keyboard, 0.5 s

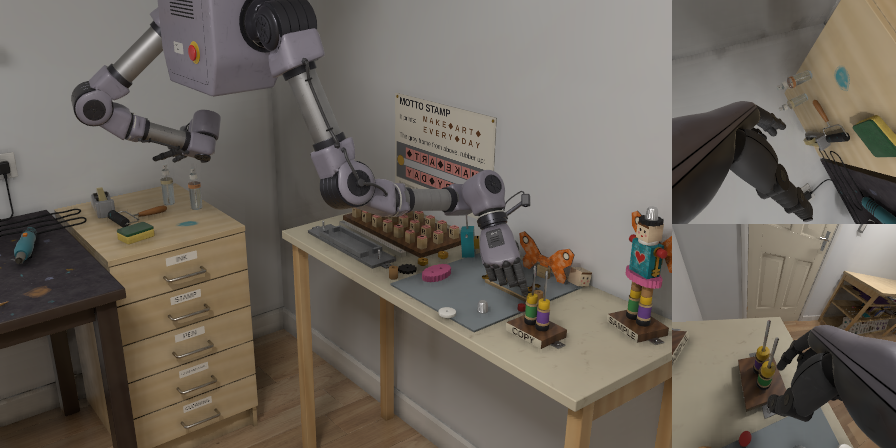R 375 744 1491, 33 94 2, -11 6 -99, 22, tips 15 21 124, 23 72 125, 5 43 73, -11 40 65, -27 38 58. L -512 631 2155, -90 42 11, -23 -24 -94, 96, tips 15 12 123, 26 -105 124, 5 -106 125, -16 -106 122, -40 -102 103. Base. Camera 1643, -1 37 93, 100 3 0

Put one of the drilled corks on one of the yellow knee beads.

R> f12 w60 k1 q19 j2 x1 ring 0 0 1
